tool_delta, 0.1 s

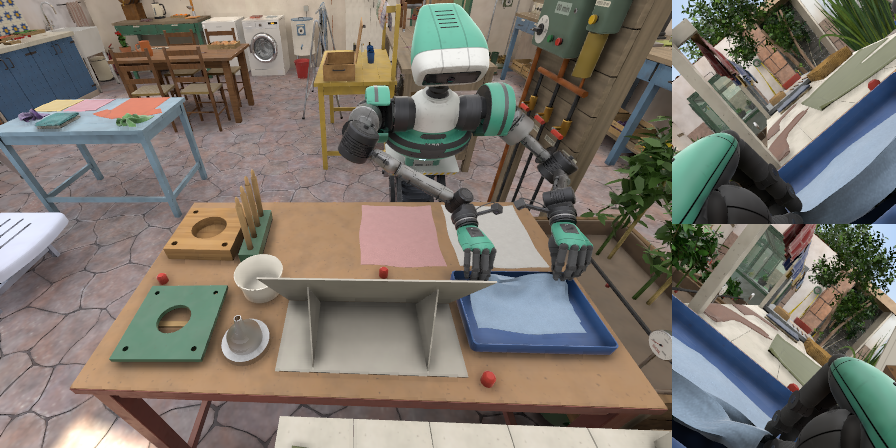R 356 638 541, 2 84 -54, 7 -54 -84, 0, tips 15 35 126, 22 49 125, 4 50 127, -12 47 122, -27 49 110. L 544 630 541, -11 84 -53, 20 54 82, 0, tips 14 -37 125, 20 -50 126, 4 -49 126, -13 -47 122, -27 -49 110. Base. Camera 696, -2 63 77, 100 3 0

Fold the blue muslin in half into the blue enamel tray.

R500500500t502521492i498490496m501493496r500501500l500500500 L500501501499500500500t502480492i499511495m500506497r500500500l500500500 B500500500
